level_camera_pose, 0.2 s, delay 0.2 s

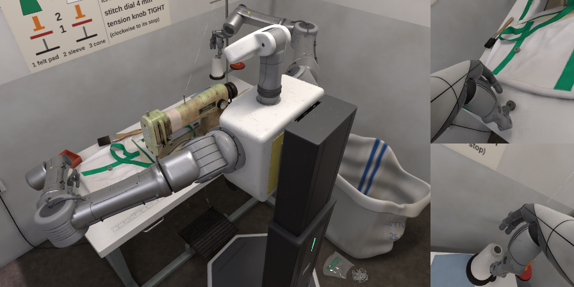R -24 756 1598, -18 98 9, -31 -14 94, 72, tips 11 7 134, 26 95 136, 7 95 135, -11 44 71. L -597 979 848, 0 100 0, 0 0 -100, 17, tips 16 -27 122, 18 -74 123, 7 -47 80, -11 -43 71. Base. Camera 1776, -2 66 75, 100 4 0
R494689650482598509469486594072t500500500i500500500m500500500r500500500 L351745462500600500500500400017t500500500i500500500m500500500r500500500 B500500500

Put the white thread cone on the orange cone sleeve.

R494691650482598509469486594072 L351744462500600500500500400017m500500499 B500500501
